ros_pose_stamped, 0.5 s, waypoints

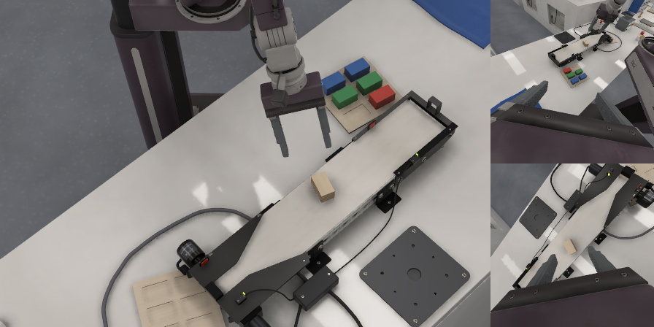R 260 -476 193, 21 -30 -93, -97 -17 -16, 72. L 413 66 317, -5 -73 -68, -99 11 -5, 110. Camera 282 -1332 1518, -9 52 -85, 100 7 -6
right_pose: {position: {x: 0.2603, y: -0.4760, z: 0.1929}, orientation: {x: 0.744, y: -0.642, z: 0.180, w: 0.046}}
right_gripper: {position: 0.0720}
left_pose: {position: {x: 0.4131, y: 0.0655, z: 0.3171}, orientation: {x: 0.604, y: -0.690, z: 0.281, w: 0.283}}
left_gripper: {position: 0.1100}

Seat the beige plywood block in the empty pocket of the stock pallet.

right_pose: {position: {x: 0.2841, y: -0.4784, z: 0.1447}, orientation: {x: 0.828, y: -0.517, z: 0.184, w: 0.116}}
right_gripper: {position: 0.0600}
left_pose: {position: {x: 0.4131, y: 0.0649, z: 0.3173}, orientation: {x: 0.604, y: -0.690, z: 0.281, w: 0.284}}
